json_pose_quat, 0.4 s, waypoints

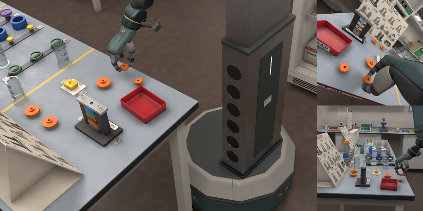R 134 420 894, 0 0 -100, 21 98 0, 12, tips 15 27 124, 15 64 125, 7 45 63. Base. Camera -850 1093 1826, 56 -46 -69, -70 -71 -10
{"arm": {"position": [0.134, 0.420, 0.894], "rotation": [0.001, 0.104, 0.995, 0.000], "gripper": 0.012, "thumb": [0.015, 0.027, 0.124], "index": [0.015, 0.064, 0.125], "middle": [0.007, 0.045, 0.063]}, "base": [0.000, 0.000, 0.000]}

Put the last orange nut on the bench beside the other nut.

{"arm": {"position": [0.134, 0.420, 0.876], "gripper": 0.000, "thumb": [0.015, 0.037, 0.121], "index": [0.016, 0.054, 0.123], "middle": [0.006, 0.045, 0.063]}}
